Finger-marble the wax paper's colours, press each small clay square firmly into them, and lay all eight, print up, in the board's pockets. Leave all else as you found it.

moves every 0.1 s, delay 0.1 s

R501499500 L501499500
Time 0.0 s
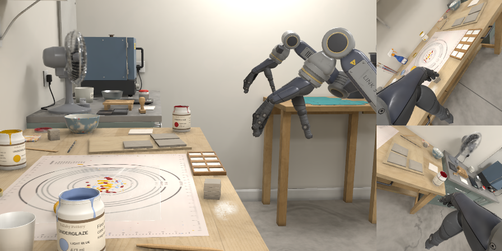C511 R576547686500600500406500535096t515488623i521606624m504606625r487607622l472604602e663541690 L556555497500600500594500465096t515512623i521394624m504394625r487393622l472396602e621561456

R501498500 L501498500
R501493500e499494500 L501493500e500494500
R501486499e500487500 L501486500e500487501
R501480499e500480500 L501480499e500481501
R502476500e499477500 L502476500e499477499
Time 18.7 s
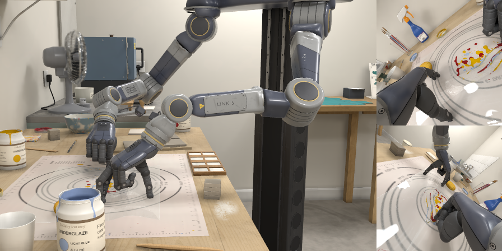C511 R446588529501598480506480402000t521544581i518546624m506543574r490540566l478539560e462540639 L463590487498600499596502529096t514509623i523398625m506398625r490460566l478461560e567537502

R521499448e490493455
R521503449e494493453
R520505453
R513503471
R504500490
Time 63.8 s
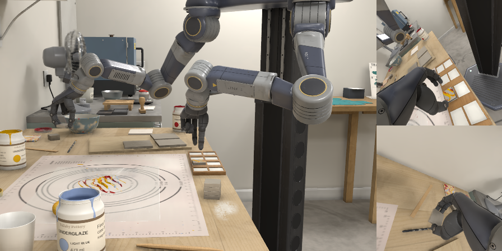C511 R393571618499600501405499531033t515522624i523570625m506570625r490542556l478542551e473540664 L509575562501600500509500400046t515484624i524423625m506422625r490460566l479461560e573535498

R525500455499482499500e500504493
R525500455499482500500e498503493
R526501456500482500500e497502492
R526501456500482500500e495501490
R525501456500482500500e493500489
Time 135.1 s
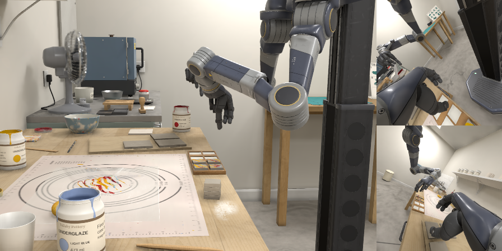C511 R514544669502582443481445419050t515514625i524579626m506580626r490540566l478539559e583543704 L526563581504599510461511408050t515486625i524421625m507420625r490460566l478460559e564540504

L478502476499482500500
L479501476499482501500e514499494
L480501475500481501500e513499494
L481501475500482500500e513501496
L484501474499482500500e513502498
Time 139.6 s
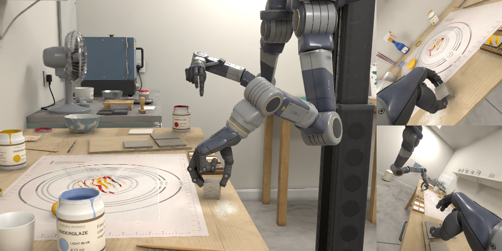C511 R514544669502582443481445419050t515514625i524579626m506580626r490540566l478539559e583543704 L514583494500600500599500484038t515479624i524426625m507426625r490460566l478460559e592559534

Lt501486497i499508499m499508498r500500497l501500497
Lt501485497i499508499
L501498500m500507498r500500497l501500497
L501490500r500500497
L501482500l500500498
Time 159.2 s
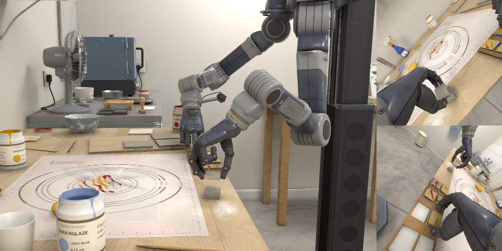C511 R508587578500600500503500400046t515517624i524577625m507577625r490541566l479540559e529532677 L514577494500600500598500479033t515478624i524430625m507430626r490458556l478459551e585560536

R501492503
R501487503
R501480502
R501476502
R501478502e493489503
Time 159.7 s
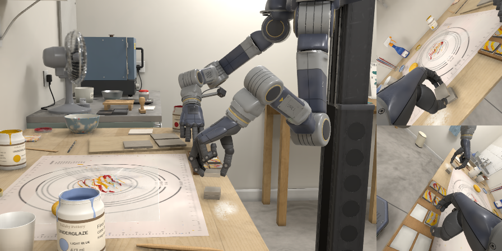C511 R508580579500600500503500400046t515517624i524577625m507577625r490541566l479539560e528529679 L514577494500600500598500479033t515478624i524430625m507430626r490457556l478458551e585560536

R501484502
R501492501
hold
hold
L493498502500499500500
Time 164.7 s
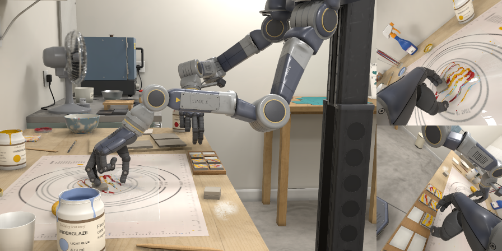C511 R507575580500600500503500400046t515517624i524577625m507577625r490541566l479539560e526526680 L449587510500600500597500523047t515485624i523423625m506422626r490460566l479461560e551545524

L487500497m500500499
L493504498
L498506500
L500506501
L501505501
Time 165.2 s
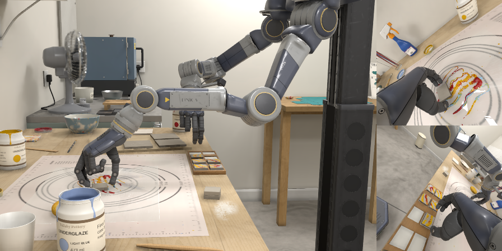C511 R507575580500600500503500400046t515517624i524577625m507577625r490541566l479539560e526526680 L444589508500600500597500523047t515485624i524423625m506423625r490460566l479461560e547543523

L501504501t500496500i500504500m500504500
L501502501t500492500i500507500m500507500
L502501501t500494500i499503500m500502500l500500499
Lt501488498i499505499m500504499r500500497l501499498
R501498500t500498500i500502500m500501500 L501502500t501483497i499507499m500506499l501500497
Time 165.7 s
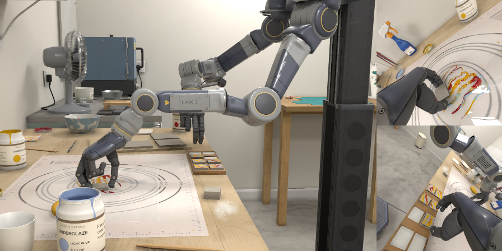C511 R508575580500600500503500400046t515517624i524577625m507577625r490541566l479539560e526526680 L444590509500600500597500523039t515481625i524427625m506427625r490460566l478461559e547543523

R500491501499500500500 Lm500506499r500500497l501499497
R499482502498501499500m500501500 Lm500506499r500500497
R496474507493502498500 Lt501485497i500507499m500506498r500500497l500500498
R494471511487503496500 L501500500r500500497l500500498
R492476514484504495500 L502492501i499507499r500500497l500500498
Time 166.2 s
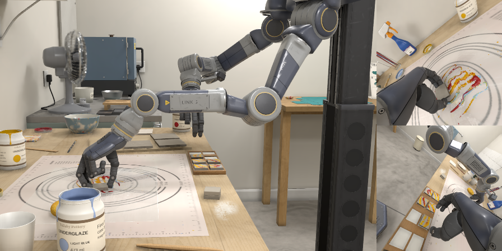C511 R506566581502600493501493400049t515515624i524579625m507578625r490541566l479539560e529527685 L444590508500600500597500523034t515478624i524429625m506429625r490460561l479460555e547543523

R491484514483504495500 L502482502m500506499l500499498
R491487515483504495500e527519515 L503467505503499500500e498495493
R492488515483505495500e527518512 L506457509506499499500i499508498r500499498l500499498
R493488515483505495500 L511457517511498499500
R492488514483504495500 L515465525515498498500
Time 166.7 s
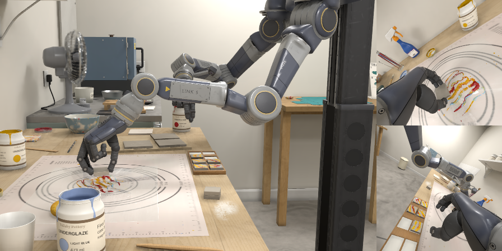C511 R502557588509592461490462408049t515515624i524579625m507578625r490541566l479539560e544538692 L445575512501600506597498524033t515477624i523429625m507429625r490460558l478459552e547541521

R492489514483504494500 L517474528517498498500t501485497m499507498r499499499l500499499
R492490514483504494500 L518481530519498498500
R492489514483504495500 L518485530519497498500
R492489514483505495500 L518485530519497498500r500498499
R492489514483505495500 L518485530519498497500
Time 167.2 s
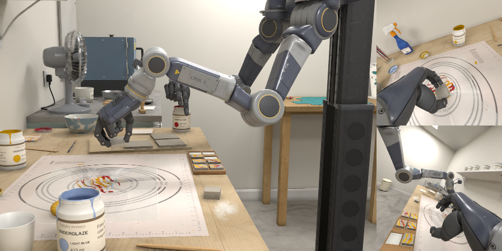C511 R497550594512573433479436426049t515515624i524579625m507578625r490541566l479539560e557547689 L454563528503592538595486526033t515478624i523429625m506429625r490459556l478458551e550545524

R492489514482504495500e513510491 L518484530519498497500
R493489513482504495500e511509491 L518485530518497498500
R493490513483504495500 L518486530518497498500
R493490513483504495500 L518485530519498498500
R493490513483504494500 L518485530519498498500
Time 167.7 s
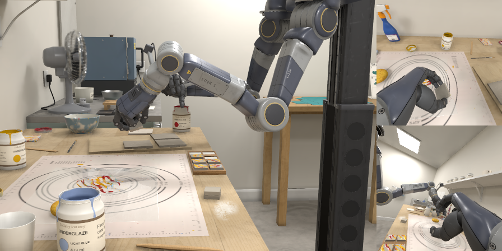C511 R492544601511545412467418454049t515515624i524579625m507578625r490541566l479539560e564553683 L464554546504573568593473524033t515478624i523429625m506429625r490457556l478458551e554550530

R493489512483504494500 L518486530518498498500
R493489512483504495500 L518486530518498498500
R493490512483505495500 L518486531519498498500
R493490510483505495500 L518486531519497498500
R495491502486503496500 L518486531518497498500
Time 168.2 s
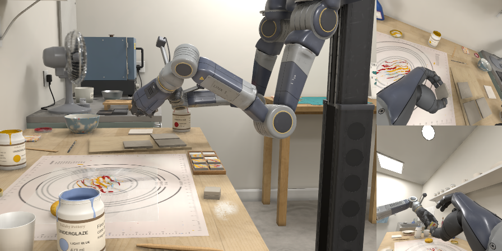C511 R487537607506514401456412485049t515515624i524579625m507579625r490541566l479539560e568556676 L474546563502545589591462517033t515478624i523429625m506429625r490457556l478458551e563556537

R497494493490502497500 L518486531518498498500
R499497487494502498500e498500496 L518487531519498498500
R501498485 L518487530519497498500
R502499491 L517488529517498498500
R502499497 L514489529514498499500
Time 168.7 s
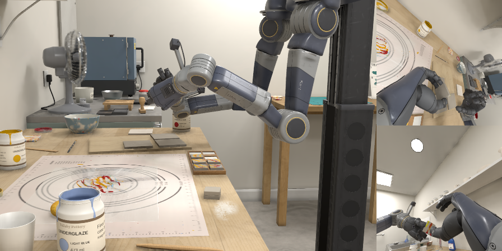C511 R486534602503500400452412498049t515515624i524579625m507579625r490541566l479539560e568557674 L483537580499513599588454507033t515478624i523429625m506429625r490457556l478458551e575560545

L509493525509499499500
L505496522505500499500
L502498520503500500500
L501499519
L501499517
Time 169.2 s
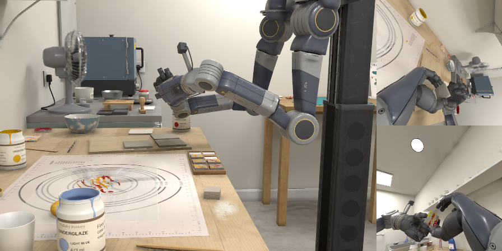C511 R486534602503500400452412498049t515515624i524579625m507579625r490541566l479539560e568557674 L486534593497500600588452502033t515478624i523429625m506429625r490457556l478458551e580561547

L501499514
L501500508
L501500503
hold
hold
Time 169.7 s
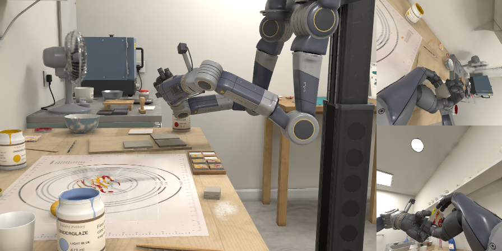C511 R486534602503500400452412498049t515515624i524579625m507579625r490541566l479539560e568557674 L486534598497500600588452502033t515478624i523429625m506429625r490457556l478458551e580561548

hold
hold
hold
L501500499
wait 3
Rt500509500i500492500m500492500 L502499500
R502499499t500503500i500499500m500499500
Rt500507499i499497499m500497499r500500499l500500498
Rt500504500i500495500m500495500r500499500l500500499
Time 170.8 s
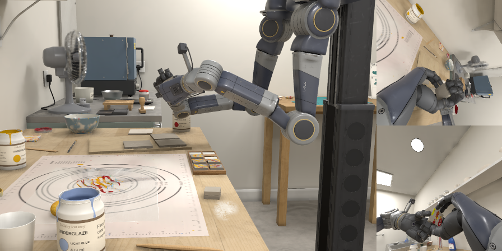C511 R486534602503500400452412498041t515519624i524575625m507575625r490541566l479539560e568557673 L486534598497500600588452502033t515478624i523429625m506429625r490457556l478458551e580561548

R501499500i500496500m500495500
Rt500498500i500496500m500496500r500500501l500500501
Rt500503500i499500500m500499500 Lt500484497i500507499m500506498
Rt501509498i499498499m500497499r500501498l500501499
Rt501515497i499496499m499495498r500500497l501500497
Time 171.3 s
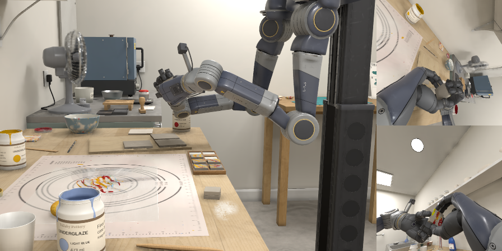C511 R486534602503500400452412498036t515520624i523572625m507571625r490540566l479539560e568557673 L486534598497500600588452502033t515477625i524429625m506429625r490457556l478458551e580561548

Rt501515497i500494499l501500497 Lt500489498i499506499m500505499
Ri500493499m500494498r500500497l501500497 L501500499t500496499i499502499m500502499
Rr500500497 L501500498t500501500i500499500m500499500
Rl500500498 Lt500502500i500498500m500498500
R501499502r500500497l500500498 L501500497t500503500i500497500m500497500
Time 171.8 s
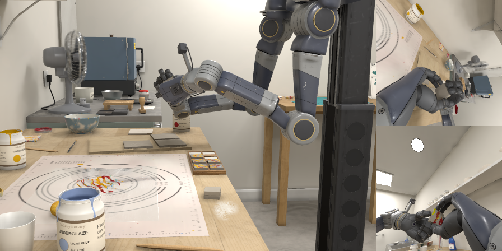C511 R486534602503500400452412498034t515522624i524571625m507571625r491540561l479539555e568557673 L486534597497500600588452502036t515479625i524428626m506428626r490457556l478458551e580561548

R501500510 L502499490t500504500i500496500m500496500
R502501516502499501500t502514497r500500497l500501498 L502500481499500500500t500507500i500494500m500494500r500502504l500502504
R504505512508498503500 L502502469496500502500t500505500l500501503
R506509505513496504500 L502505459492502504500r500502507l501502506
R508511499516495505500r499501499l500501499 L502508457488503505500l501500503
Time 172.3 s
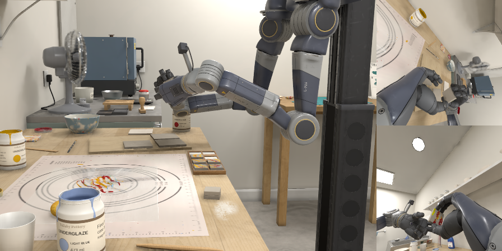C511 R487537607506511401455412488033t515522624i524571625m507571625r491540558l479540552e568556676 L487536584498506600589455505050t514486625i524421626m506421626r490459560l478460555e579560547

R509512496517495505500 L502511460485504506500r500500504l500500503
R509512495517496505500e494494515 L502512462483504507500r500500502l500500502
R509511495517496506500r500501499l500501499 L503512463482504507500r500500502
R509511494517495506500 L503512464482504507500r500500502
R509512494517495505500 L503512464483504507500l501500501
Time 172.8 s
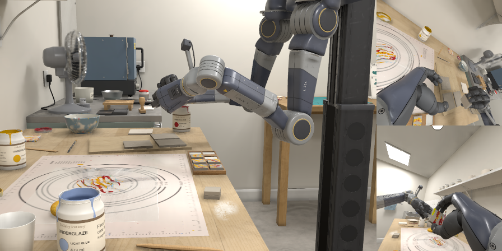C511 R492545605511543410466417456033t515522624i524571625m507571625r490541557l478542551e565553683 L487544563502536593594469510050t515486625i524421626m506421626r490460565l478460558e573559542

R509512494517495505500r500502499 L502512463483504507500e494496486
R509512494517496506500 L502512463483504507500l500501501
R510512493517496506500 L503512464483504507500
R510512494517495505500e487488514 L504512465483503507500
R509512494517495505500 L504512464483503507500
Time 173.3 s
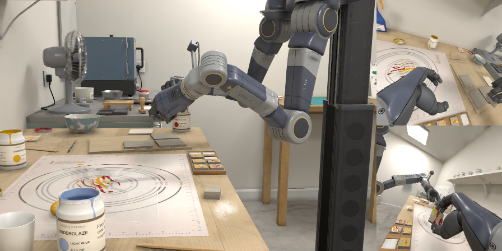C511 R496552602513568427477431432033t515522624i524571625m507571625r490543556l478542551e560548690 L488551544502561579598483510050t515486625i524421626m506421626r490460566l478461560e570558536

R509512494517496506500 L505512465483504506500
R509513493517496506500 L507513466483505506500
R510513493517495505500 L510513467482506505500
R510513493517495505500 L514513468482506504500
R510513493517495506500e479483505 L516513469483506504500
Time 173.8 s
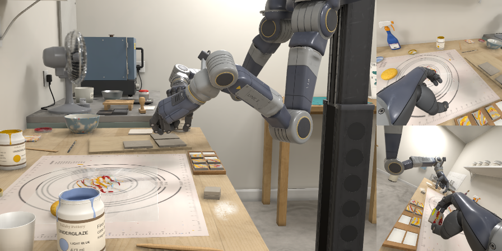C511 R500560599511588454489455411033t515522624i524571625m507571625r490543556l478542551e552541694 L491559524500583555600497504050t515486625i524421626m506421626r490460566l478461560e571557533

R510513493517496506500e477482503 L519513470483506504500
R510513493517496505500 L522512472483507503500
R510513493517496505500 L525513473483508501500
R510515493516495505500 L527514474483508501500
R509522494514496505500 L527514475483508501500
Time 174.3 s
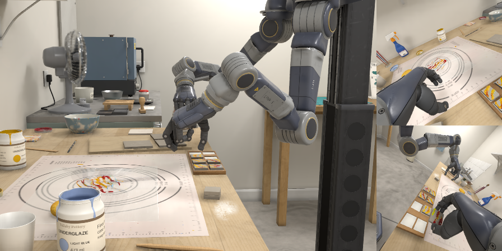C511 R505569597504599486500486401033t515523624i524571625m507571625r490543556l478542551e539533693 L502567507500596527600502491050t515486625i524421626m506421626r490460566l478461560e576558533

R507527496511497504500 L526515476483507501500
R504524498506498502500 L522516480486506501500
R502518500e499502497 L516517485490505500500
R501509501 L510517491494503500500
L506515497497501500500
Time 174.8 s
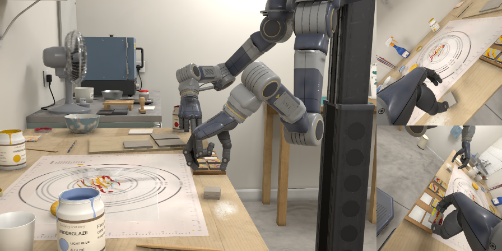C511 R507581595500600500505500400033t515523624i524571625m507571625r490543556l478542551e537533690 L513576494500600502598500480050t515486625i524421626m506421626r490460566l478461560e581560538

R501500500 L503508499
L501502500499500500500
hold
hold
L501500501
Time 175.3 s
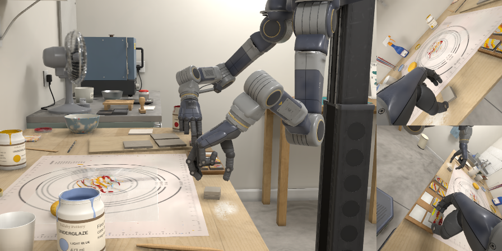C511 R507581595500600500505500400033t515523624i524571625m507571625r490543556l478542551e537533690 L514579494500600500598500479050t515486625i524421626m506421626r490460566l478461560e582560539

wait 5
L501499501
hold
hold
R501506501 L500506501500498500500
R501512502 L500513501500496500500
R502513502 L501515501500497500500
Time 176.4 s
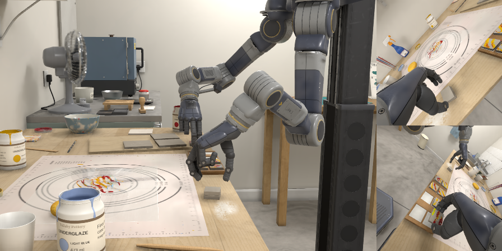C511 R507583595500600500505500400033t515523624i524571625m507571625r490543556l478542551e538534690 L514582494500600500598500481050t515486625i524421626m506421626r490460566l478461560e583561541

R502510501 L502513500500498500500
R501507500 L501510500
R500504500 L501508500t500496500i500504500m500505500
R501502501 L501505501t500488500i500512500m500512500
Rt502511498i499495499m499495499 L501502501t501495499i500502499m500502499
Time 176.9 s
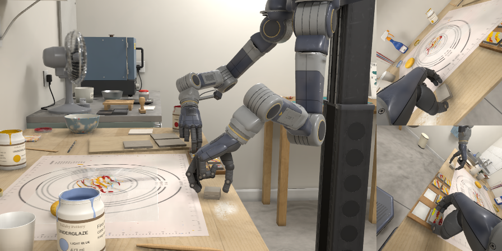C511 R507587596500600500505500400033t515523624i524571625m507571625r490543556l478542551e539535689 L514588494500600500599500484046t515484625i524423626m506423626r490460566l478461560e584561543

Rt501504500i500498500m500498500 Lt500498500i500502500m500503500
Rt500499500i500501500m500501500 Lt500498499i500503499m500503499
Rt499498500i500502500m500502500 Lt501492499i500507500m500507499r500500499l501499499
Rt500497500i500503500m500504500 Lt501486497i499508499m500508498r500500497l501499497
Rt500496500i500504500m500504500 Lt501485497i499507499
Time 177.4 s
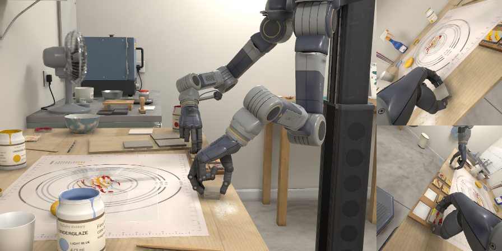C511 R507587596500600500505499400038t515520624i524573625m507573625r490543556l478542551e539535689 L514588494500600500599500484034t515479624i524429625m507429625r490460565l479461559e584561543

Rr500499502l500499501 Lt501485497i499507498r500500497l501500497
Rm500502500r500496503l500500503 Lm499507498r500500497
Ri500501500r500499505l500499503 Ll500500498
Ri500501500r500499503l501498506 Lr500500497l500500498
Rr500501505
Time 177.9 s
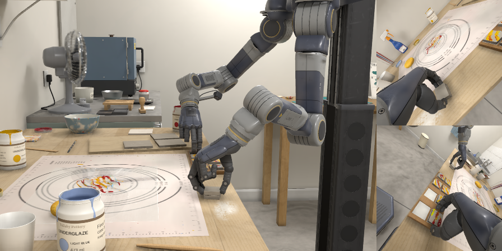C511 R507587596500600500505499400045t515517624i524576625m507577625r490541560l478541554e539535689 L514588494500600500599500484033t515478624i523430625m506430625r490460561l479460555e584561543

Rr500499505l500500503 Lr500499497l500499498
R501500500l500500502
R501500498r500500502
R501499497r500500501 Lr500499498l500499498
R501499497 L501494500
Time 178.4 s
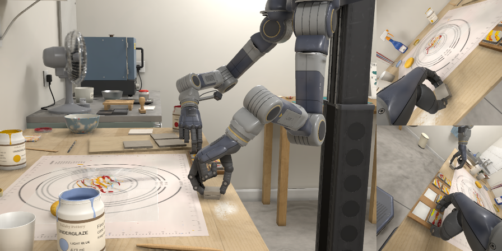C511 R507587595500600499505499400045t515517624i524577625m507577625r490540565l478540559e539536689 L514588494500600500599500484033t515478624i523430625m506430625r490459557l478459552e584561543

Rl501500501 L501488500
R501500499 L501483501r499499499
R501499500 L501480501
R501498501 L501482501
R501496503 L501487500
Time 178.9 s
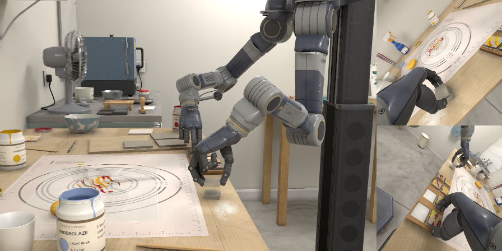C511 R507587594500600500505500400046t515516624i524577625m507577625r490540566l479539560e539535688 L514581494500600500599500484033t515478624i523430625m506430625r490458556l478458551e582560540

R501492503
R501487503501499500500 L501498501
R501480502 L501499501
R501476502500500500500
R501479502
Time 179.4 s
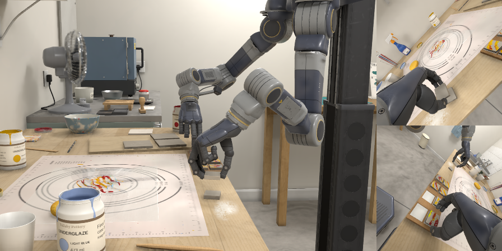C511 R507580595500600500506500400046t515516624i524577625m507577625r490540566l479539560e537533690 L514579494500600500599500484033t515478624i523430625m506430625r490457556l478458551e582560540

R501485501e495492503
R501492500
R501497501
hold
hold
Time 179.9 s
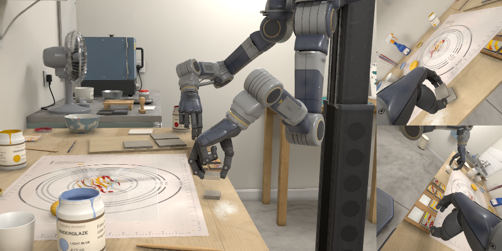C511 R507575596500600500505500400046t515516624i524577625m507577625r490540566l479539560e535530691 L514579494500600500599500484033t515478624i523430625m506430625r490457556l478458551e582560540

L492498503500499500500
L480497505500497500500
L467496508500495500500
L457495511500494501500
L452494515500493501500
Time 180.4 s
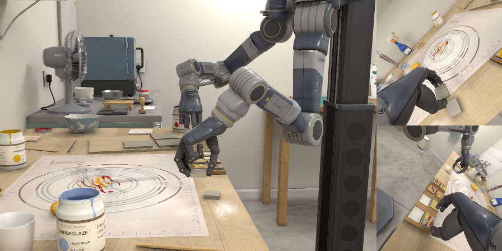C511 R507575596500600500505500400046t515516624i524577625m507577625r490540566l479539560e535530691 L500577497500600500600500490033t515478624i523430625m506430625r490457556l478458551e578559536

L451494517500492500500
L451495520499492500500
L451495522499492501500e478492489
L452496525500493501500
L454497528500493501500
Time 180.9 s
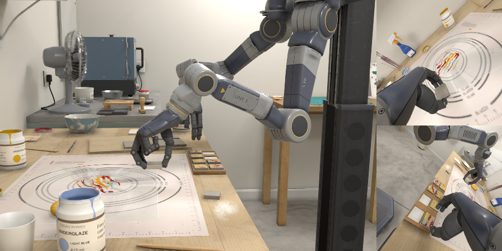C511 R507575596500600500505500400046t515516624i524577625m507577625r490540566l479539560e535531691 L473575508501600500600499505033t515478624i523430625m506430625r490457556l478458551e565555530

L456498531500492501500
L457498532500492501500
L458499533500492501500
L460503533500493501500
L467516528499494500500
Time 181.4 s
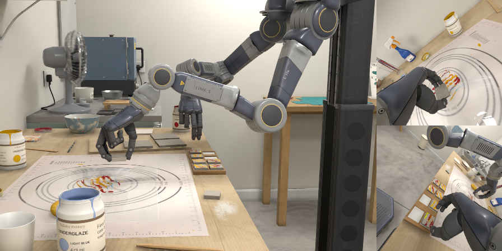C511 R507575596500600500505500400046t515516624i524577625m507577625r490540566l479539560e535531691 L447576527500600500598500520033t515478624i523430625m506430625r490457556l478458551e549548532

L476528520499496500500
L488530511500498501500
L497524503
L502516499
L502509499t500489498i500505499m500505499
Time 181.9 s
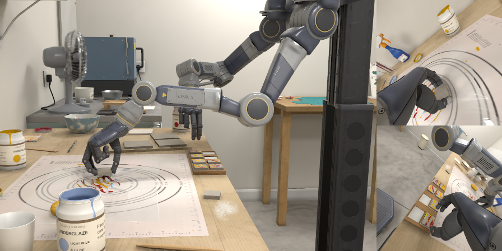C511 R507575596500600500505500400046t515516624i524577625m507577625r490540566l479539560e536531691 L442589531500600500597500523033t515478624i523430625m506430625r490457556l478458551e546547535

L502504500t500496500i500502500m500502500
L501502500t500501500i500499500m500499500
Lt500502500i500498500m500498500
Lt500503500i500496500m500496500
L502496501t500504500i500496500m500496500
